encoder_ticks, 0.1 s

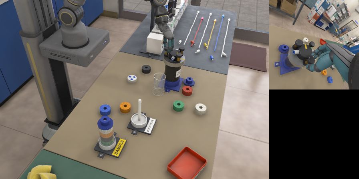R joints -7 25 3 92 -42 50 83, 566 1 203, 0 2 -100, 65 -76 -1, 32, tips 13 17 105, 18 61 105, 4 62 105. Torso joints 521. Base. Camera 778 -1001 830, -26 70 -66, 93 36 1
1970,2333,2080,3097,1566,2616,2994,32,13,17,105,18,61,105,4,62,105,521,0,0,2048

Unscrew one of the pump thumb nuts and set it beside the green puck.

1896,2484,2028,2866,1628,2917,3252,32,13,17,104,18,61,105,4,62,105,521,0,0,2048
